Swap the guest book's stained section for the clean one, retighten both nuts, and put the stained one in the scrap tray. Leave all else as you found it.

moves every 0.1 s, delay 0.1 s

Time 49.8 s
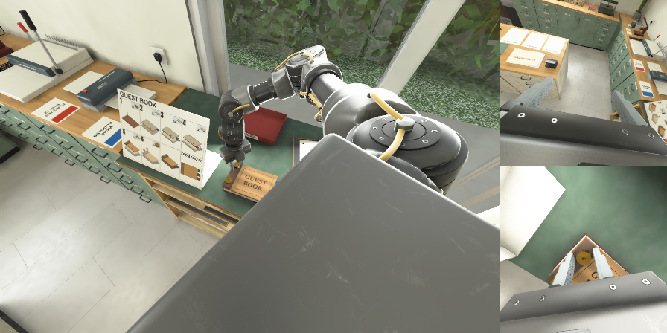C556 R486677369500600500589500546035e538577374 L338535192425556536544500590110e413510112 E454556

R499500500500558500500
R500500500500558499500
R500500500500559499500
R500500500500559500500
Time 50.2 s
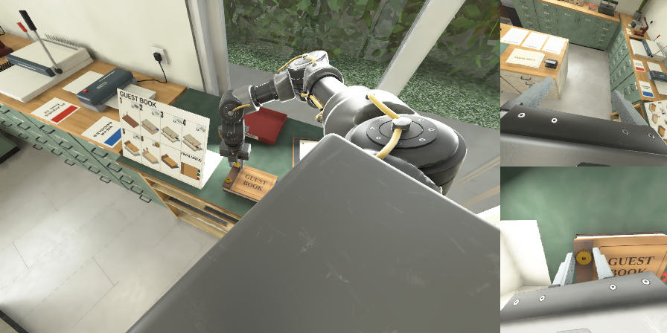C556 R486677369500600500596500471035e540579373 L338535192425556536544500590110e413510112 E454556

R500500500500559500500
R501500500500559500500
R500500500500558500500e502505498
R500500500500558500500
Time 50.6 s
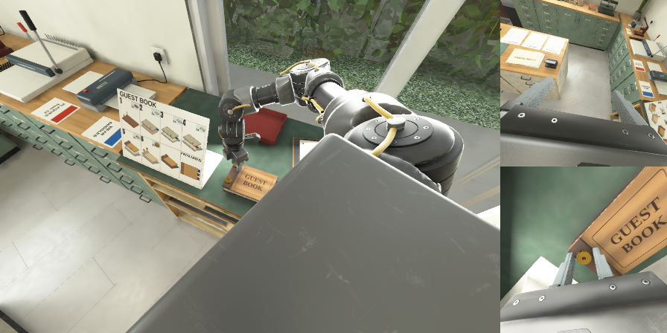C556 R486677369500600500548500412035e541583372 L338535192425556536544500590110e413510112 E454556

R500500500500558500500
R500500500500559500500e501506498
R500500500500559500500e499500500
R500500500500558500500
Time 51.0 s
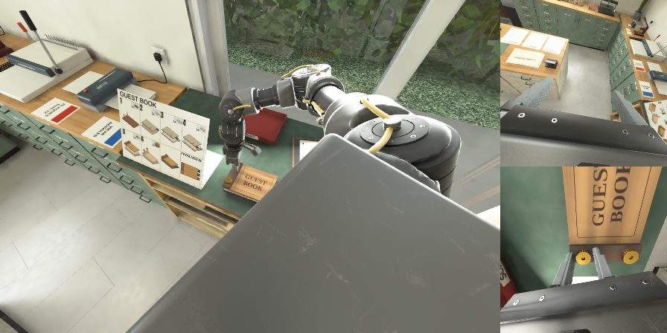C556 R486677369500600500472500404035e542585371 L338535192425556536544500590110e413510112 E454556

R500500499500559500500
R500500499500552500465
R501500500500515500500e500501500
R500500501500474500500
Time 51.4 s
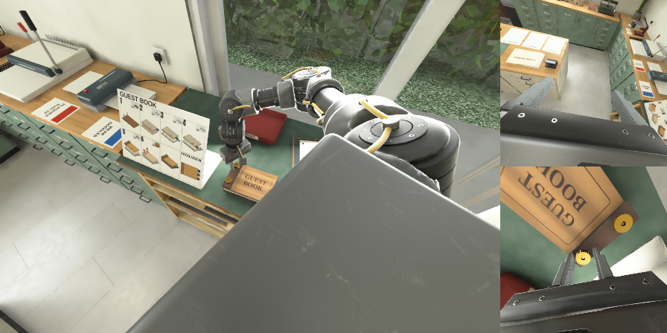C556 R486677369500600500414500449035e542587370 L338535192425556536544500590110e413510112 E454556

R500500500499447500500
R500499500500441500500
R500499500500439500500e496490504
R500500500500440500500
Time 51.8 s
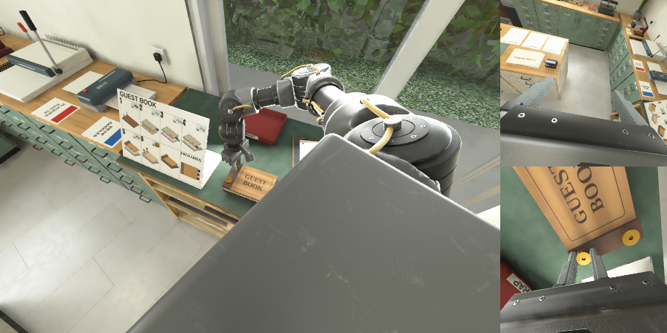C556 R486677369500600500449500414025e541584371 L338535192425556536544500590110e412510112 E454556

R500499500500440500500
R499499500500440500500
R499499500500439500500
R499500500500439500500e495489503
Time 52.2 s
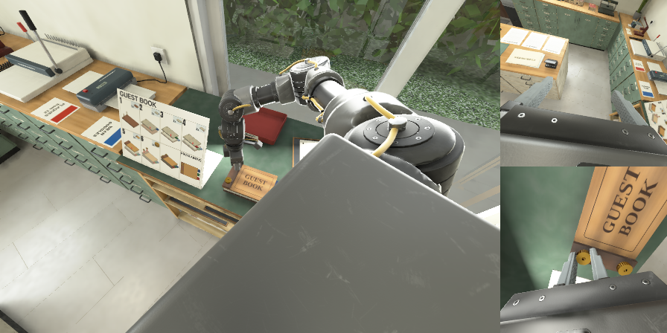C556 R486677369500600500525500403025e540581372 L338535192425556536544500590110e413510112 E454556

R500500500500439500500
R500500500500440500500
R500500499500440500500
R500500499500440500500
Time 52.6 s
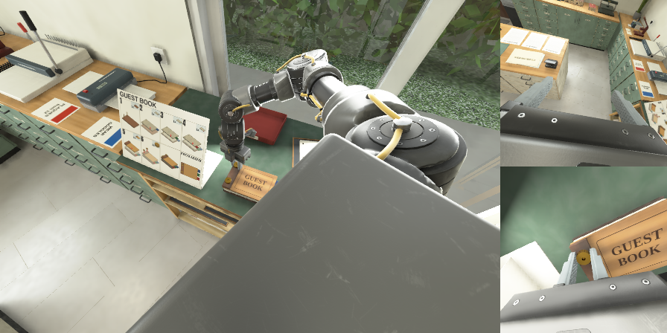C556 R486677369500600500587500451025e539578374 L338535192425556536544500590110e413510112 E454556

R500500499500439500500
R500500499500439500500e493488503
R500500499500440500500
R500500499500440500500
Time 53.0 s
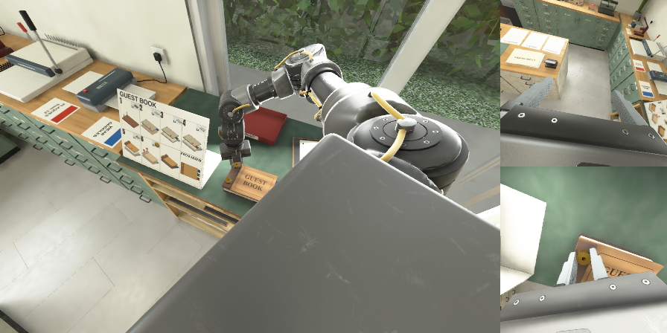C556 R486677369500600500596500528025e537575374 L338535192425556536544500590110e412510112 E454556

R500500499500440500500
R500500499500443500500
R500500500500461500500
hold
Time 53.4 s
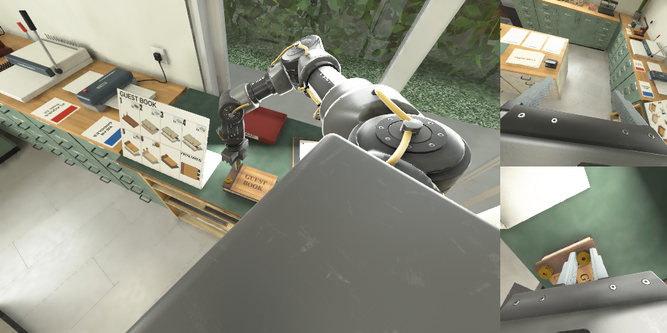C556 R486677369500600500548500587025e535571375 L338535192425556536544500590110e413510112 E454556

hold
hold
R500500500500506500515
R500500500500514500511
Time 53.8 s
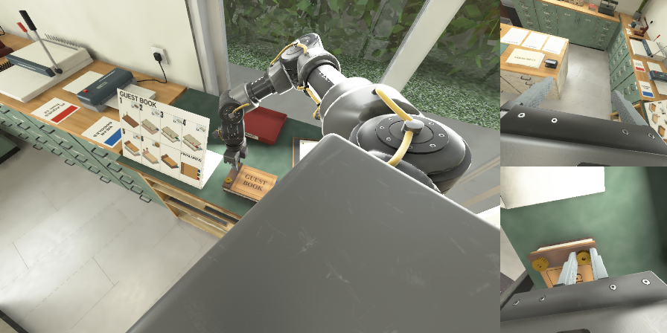C556 R486677369500600500534500594025e535571375 L338535192425556536544500590110e413510112 E454556

R500500500500531500500
R500500500500546500500
R501500500500556500500e505506499
R501499500500558500500
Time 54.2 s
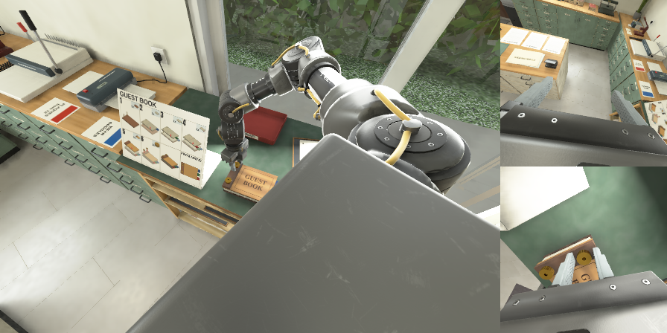C556 R486677369500600500565500576036e536572375 L338535192425556536544500590110e413510112 E454556

R501500500500558500500
R500500500500559500500
R500500500500559500500
R500500500500559500500
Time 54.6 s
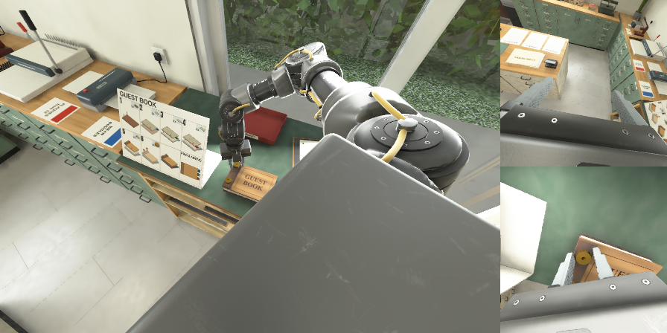C556 R486677369500600500600500509036e538575374 L338535192425556536544500590110e413510112 E454556

R500500500500559499500e502507498
R500500500500559500500
R500500500500558500500
R500500500500559500500
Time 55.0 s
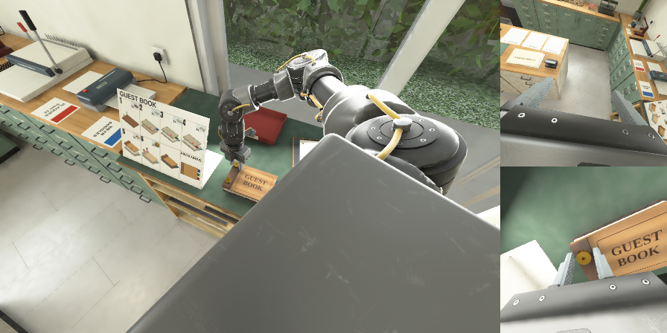C556 R486677369500600500578500437036e539578373 L338535192425556536544500590110e413510112 E454556

R500500500500559500500e502506498
R500500500500559500500
R500500500500558500500
R500500500499559500500
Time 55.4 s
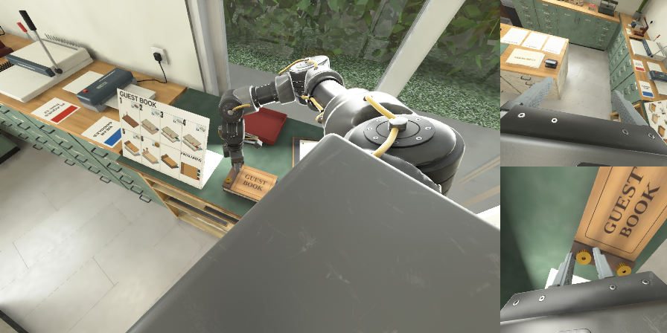C556 R486677369500600500511500401036e540581372 L338535192425556536544500590110e413510112 E454556

R500500500500559500500
R501500500500559500500
R500500500500558500500e501505498
R500500500500552500465
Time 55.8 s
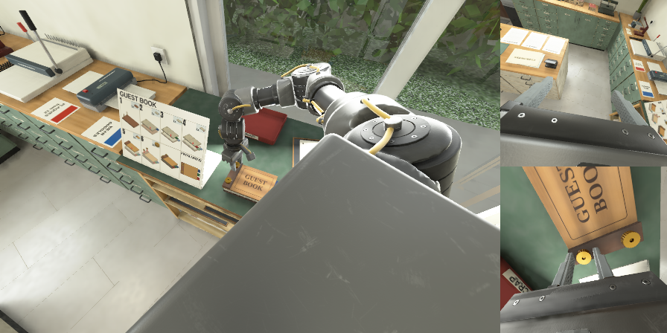C556 R486677369500600500439500421036e542585371 L338535192425556536544500590110e413510112 E454556

R500500500500515500500
R500500499500474500500
R500500500500447500500
R500500500500440500500
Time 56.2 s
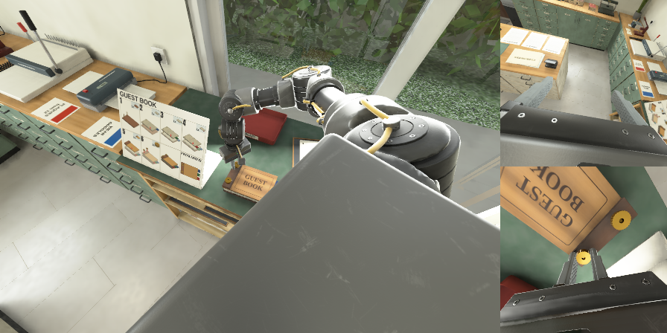C556 R486677369500600500420500440025e542585371 L338535192425556536544500590110e413510112 E454556

R500500500500439500500e496490504
R500500500500439500500
R500500500500440500500
R500500500500440500500
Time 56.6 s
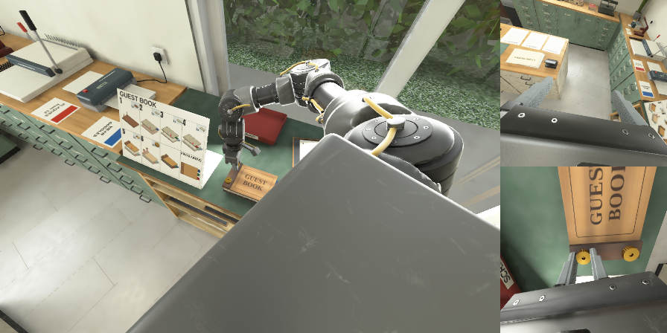C556 R486676369500600500487500401024e541582372 L338535192425556536544500590110e413510112 E454556

R500500500500440500500
R500500500500440500500
R500500500500439500500e495490503
R500500500500440500500
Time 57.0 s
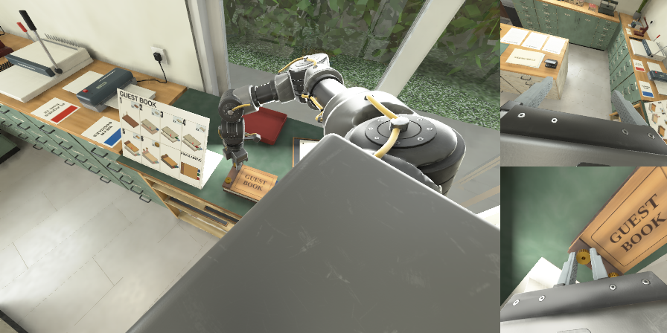C556 R486676369500600500561500421024e540580373 L338535192425556536544500590110e413510112 E454556

R500500500500440500500
R500500500500439500500
R500500500500440500500
R500500500500440500500e494490502
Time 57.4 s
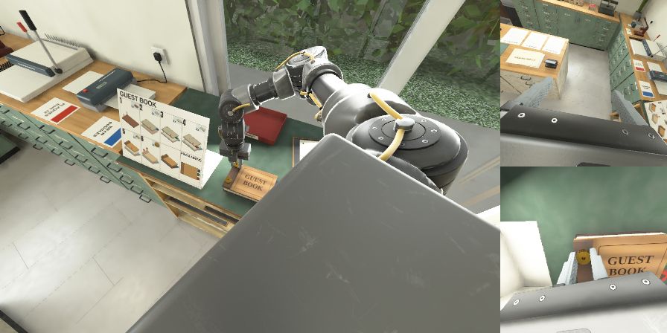C556 R486676369500600500599500489024e538576374 L338535192425556536544500590110e413510112 E454556

R500500500500440500500
R500500500500439500500
R500500500500440500500
R500500500500444500500e494490502
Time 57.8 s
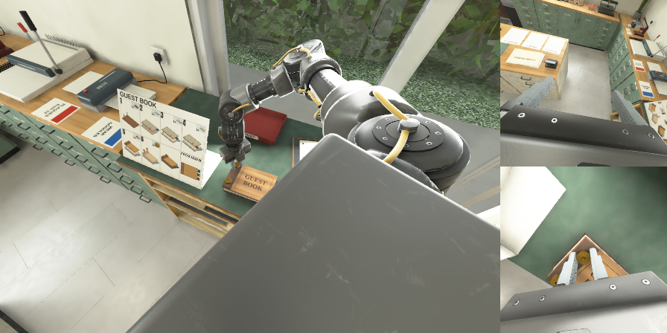C556 R486677369500600500577500563024e536573375 L338535192425556536544500590110e412510112 E454556

R500500500500462500500
R500500500500482500500
hold
hold
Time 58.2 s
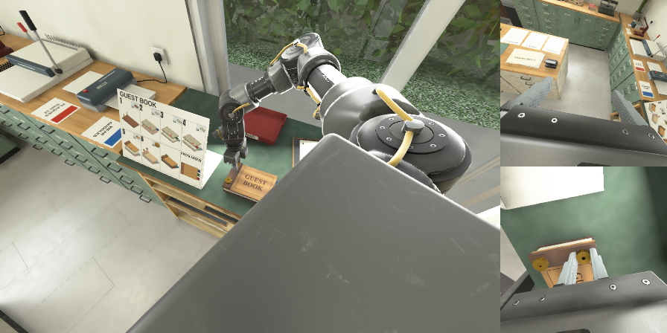C556 R486677369500600500534500594024e535570375 L338535192425556536544500590110e413510112 E454556

hold
R500500500500506500514
R500500500500514500511
R500500500500532500500
R500500500500547500500
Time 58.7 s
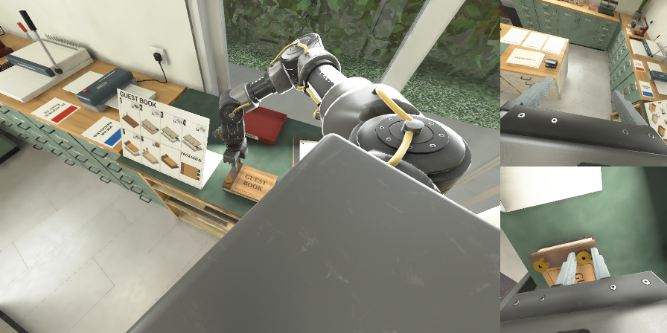C556 R486677369500600500541500591036e535571375 L338535192425556536544500590110e413510112 E454556

R500500500500556500500
R500500500500558500500
R501500500500558500500e504506499
R500500500500559500500
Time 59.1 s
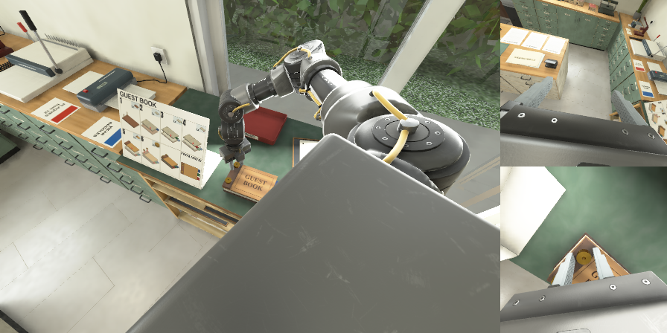C556 R486677369500600500589500546035e537574374 L338535192425556536544500590110e413510112 E454556

R500500500500559500500
R500500500500559500500
R500500500500558500500
R500500500500558500500
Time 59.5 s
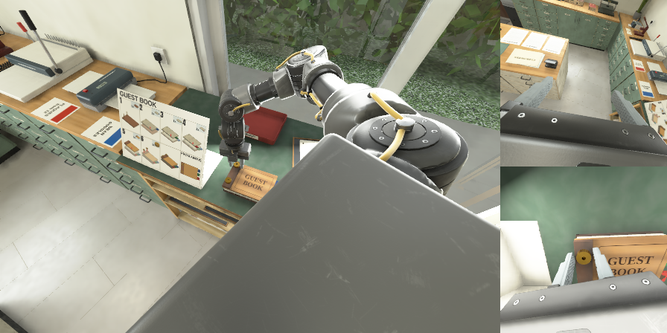C556 R486676369500600500596500471035e539577374 L338535192425556536544500590110e413510112 E454556

R500501500500559500500
R500500500500559500500e502506498
R501500500499559499500
R500500500500558500500
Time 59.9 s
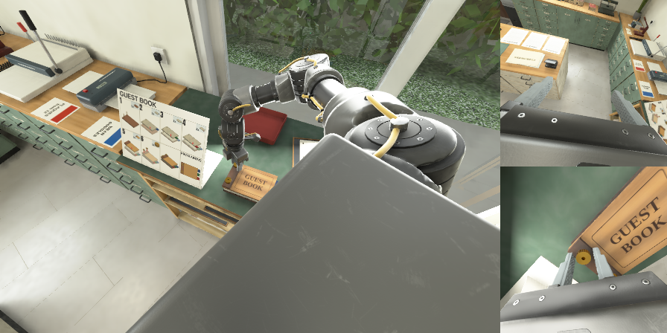C556 R486677369500600500548500412035e540580373 L338535192425556536544500590110e413510112 E454556

R500501500500559500500
R500500500500559500500
R500500500500559500500e502505498
R500500500500558500500
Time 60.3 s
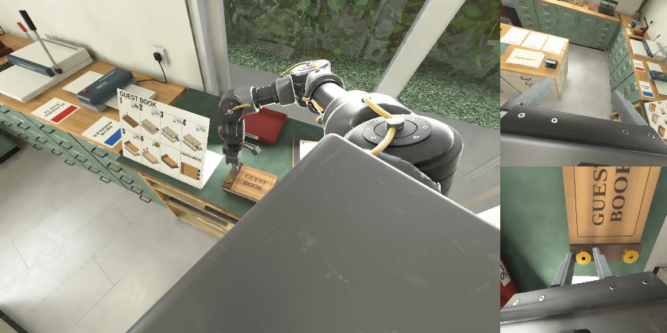C556 R486677369500600500472500404035e541583372 L338535192425556536544500590110e413510112 E454556

R500500500500558500500
R500500500500552500465
R500500500500515500500
R500500500500474500500
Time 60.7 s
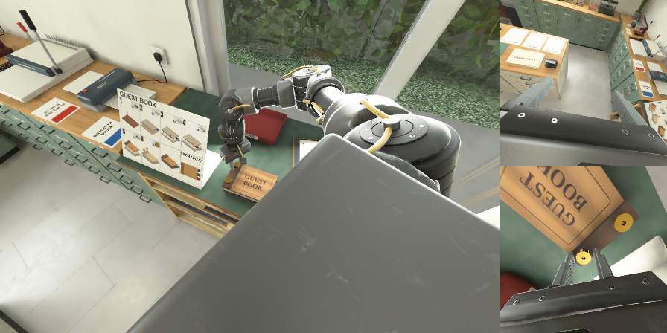C556 R486677369500600500414500448035e542586371 L338535192425556536544500590110e413510112 E454556

R500500500500447500500
R500500500500440500500e497490504
R500500500500439500500
R500500500500439500500
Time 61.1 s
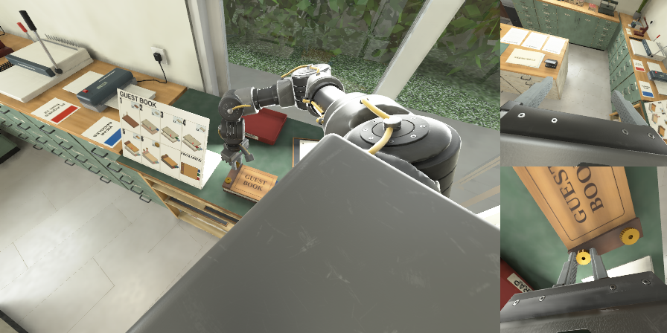C556 R486677369500600500449500414025e541584371 L338535192425556536544500590110e413510112 E454556

R500500500500440500500
R500500500500440500500
R500500500500440500500e496490503
R500500500500439500500
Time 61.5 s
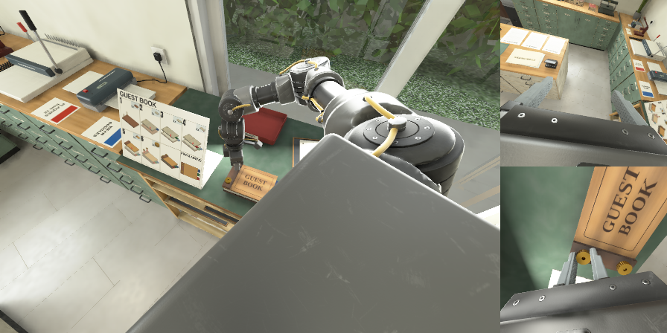C556 R486677369500600500525500403025e541581372 L338535192425556536544500590110e413510112 E454556

R500500500500440500500
R500500500500439500500
R500500500500440500500
R500500500500440500500e494490503
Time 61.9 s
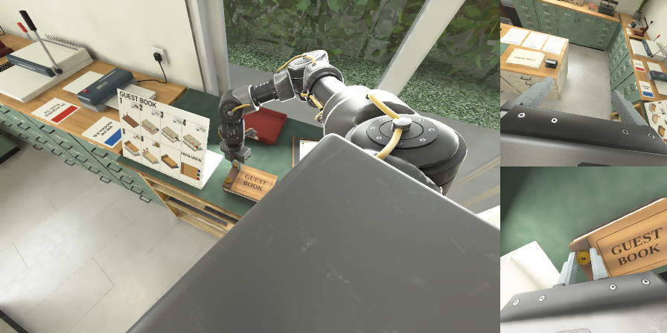C556 R486677369500600500587500451025e539578373 L338535192425556536544500590110e413510112 E454556

R500500500500440500500
R500500500500439500500
R500500500500439500500
R500500500500440500500
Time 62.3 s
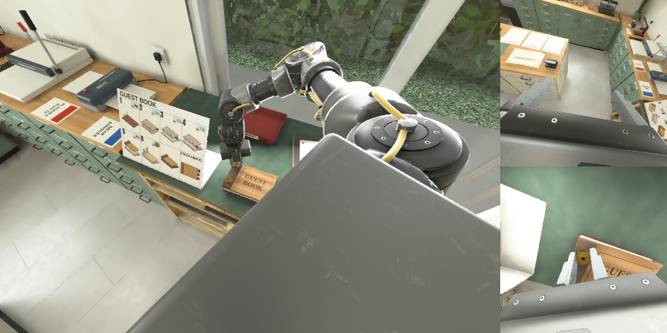C556 R486676369500600500596500528025e537574375 L338535192425556536544500590110e413510112 E454556

R500500500500440500500e493489502
R500500500500443500500
R500500500500461500500
hold
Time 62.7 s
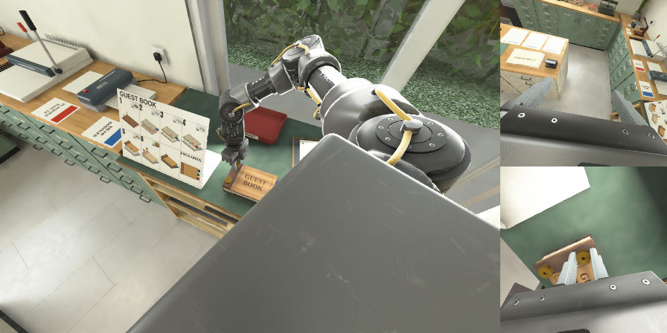C556 R486676369500600500548500588025e535571375 L338535192425556536544500590110e413510112 E454556

R500500500500496500500
hold
hold
R500500500500506500514
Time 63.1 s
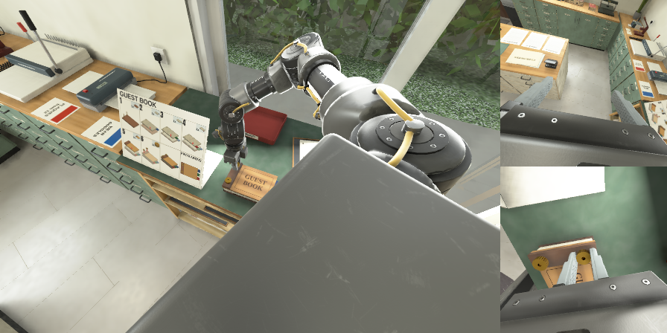C556 R486676369500600500534500594025e535570375 L338535192425556536544500590110e413510112 E454556

R500500500500515500510
R500500500500531500500
R500500500500546500500
R501500500500556500500
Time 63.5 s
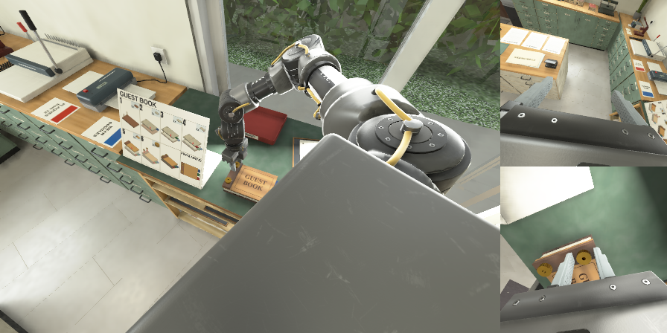C556 R486676369500600500558500582035e535571375 L338535192425556536544500590110e413510112 E454556

R500500500500559500500
R501500500500559500500e503508498
R500500500500558500500
R500500500500559500500
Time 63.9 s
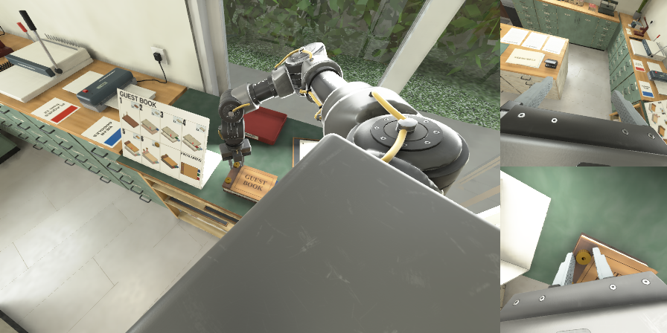C556 R486677369500600500598500518035e538575374 L338535192425556536544500590110e413510112 E454556

R499500500500558500500
R500500500500558499500
R500500500500559500500e502507498
R500500500500559500500
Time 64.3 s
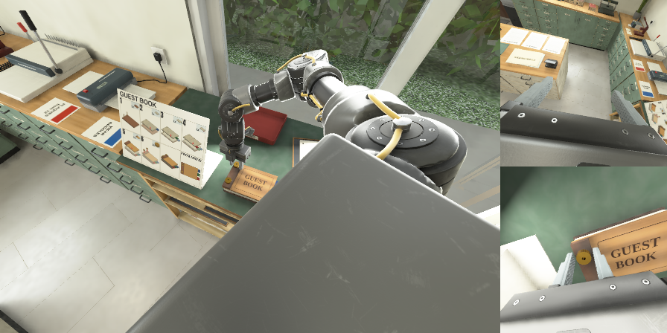C556 R486677369500600500583500444035e539578373 L338535192425556536544500590110e413510112 E454556

R500500500500558500500
R500500500500558500500
R500500500500558500500
R501500500500558500500e502505498
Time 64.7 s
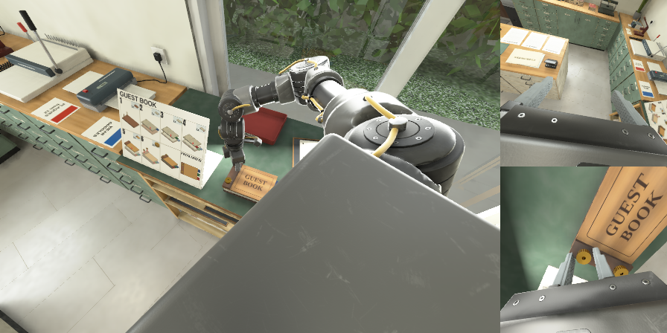C556 R486677369500600500521500402035e540581372 L338535192425556536544500590110e413510112 E454556

R500500500500559500500
R500500500500559500500
R500500500500559500500
R500500500500559500500
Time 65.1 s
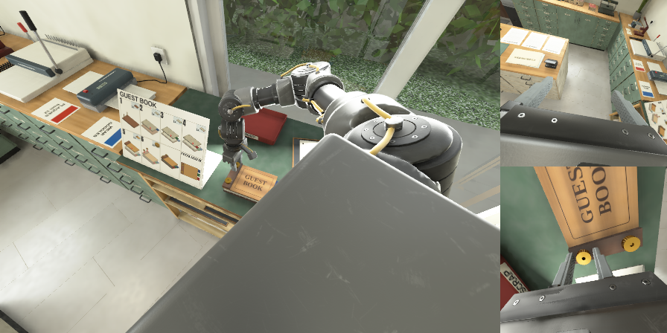C556 R486677369500600500447500415035e541584371 L338535192425556536544500590110e413510112 E454556

R500500500500552500465
R500500500500515500500e500500500
R500499500500474500500
R500499500500447500500
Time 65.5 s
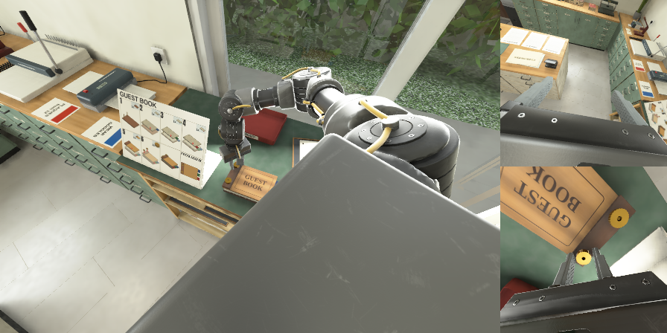C556 R486677369500600500415500447027e542586370 L338535192425556536544500590110e412510112 E454556

R500499500500440500500
R500499500500440500500
R500499500500439500500e497490504
R500499500500439500500
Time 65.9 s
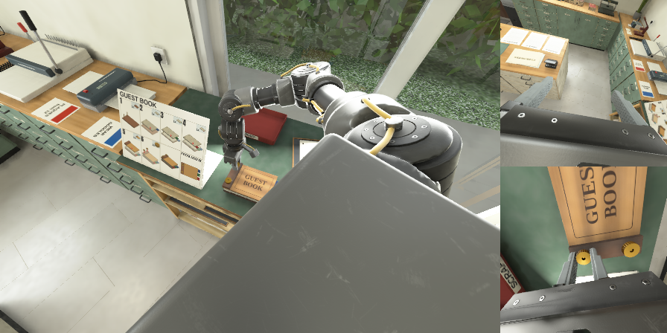C556 R486677369500600500476500403025e541584371 L338535192425556536544500590110e413510112 E454556

R500499500500439500500
R500499500500440500500
R500499500500440500500e496490503
R500499500500440500500
